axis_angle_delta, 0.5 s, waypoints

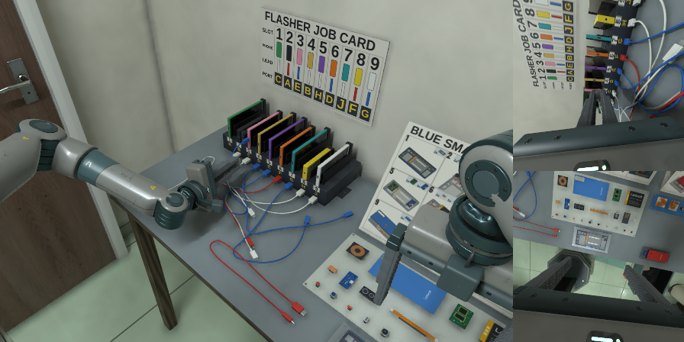R 490 -325 287, 0 0 -100, 0 -100 0, 128. L 750 272 95, 98 15 -15, -11 -26 -96, 12. Base. Camera 156 -312 756, 59 50 -64, 64 -77 -1

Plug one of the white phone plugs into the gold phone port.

right position: 0.0 0.0 0.0; rotation: 0.49 0.87 -0.06 0.1
left position: 5.4 -0.2 0.5; rotation: 0.46 -0.10 0.88 24.7; gripper: 0.0
base: 0.0 0.0 0.0
